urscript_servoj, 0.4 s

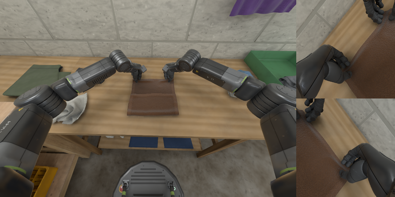R joints 82 33 -79 81 -122 57 -149, 642 -123 797, 1 1 -100, 93 37 2, 15, tips 14 30 125, 21 60 126, 4 60 125, -12 60 122, -28 62 110. L joints 79 25 -73 80 52 -61 33, 638 65 797, 1 -1 -100, -92 38 -2, 14, tips 14 -31 125, 21 -60 126, 4 -61 125, -13 -62 121, -28 -62 109. Torso joints 198. Base. Head 0 46. Camera 142 0 1272, 59 0 -81, 0 -100 0
servoj([1.4278, 0.5733, -1.3707, 1.4178, -2.1318, 0.9862, -2.6063]) # right
rq_move(215) # right
set_thumb([0.014, 0.030, 0.125]) # right
set_index([0.021, 0.060, 0.126]) # right
set_middle([0.004, 0.060, 0.125]) # right
set_ring([-0.012, 0.060, 0.122]) # right
set_little([-0.028, 0.062, 0.110]) # right
servoj([1.3713, 0.4387, -1.2808, 1.3903, 0.9025, -1.0703, 0.5815]) # left
rq_move(218) # left
set_thumb([0.014, -0.031, 0.125]) # left
set_index([0.021, -0.060, 0.126]) # left
set_middle([0.004, -0.061, 0.125]) # left
set_ring([-0.013, -0.062, 0.121]) # left
set_little([-0.028, -0.062, 0.109]) # left
set_torso([0.198])
set_base([0.000, 0.000, 0.0000])
set_head([0.0008, 0.7988])

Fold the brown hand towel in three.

servoj([1.4235, 0.5744, -1.3730, 1.4155, -2.1332, 0.9826, -2.6080]) # right
rq_move(255) # right
set_thumb([0.015, 0.039, 0.125]) # right
set_index([0.021, 0.050, 0.126]) # right
set_middle([0.004, 0.052, 0.125]) # right
set_ring([-0.012, 0.052, 0.122]) # right
set_little([-0.028, 0.052, 0.109]) # right
servoj([1.3685, 0.4401, -1.2824, 1.3916, 0.8987, -1.0687, 0.5832]) # left
rq_move(255) # left
set_thumb([0.015, -0.040, 0.124]) # left
set_index([0.021, -0.049, 0.125]) # left
set_middle([0.004, -0.052, 0.125]) # left
set_ring([-0.013, -0.056, 0.121]) # left
set_little([-0.028, -0.053, 0.109]) # left
set_base([0.000, 0.000, -0.0001])
set_head([-0.0021, 0.7985])
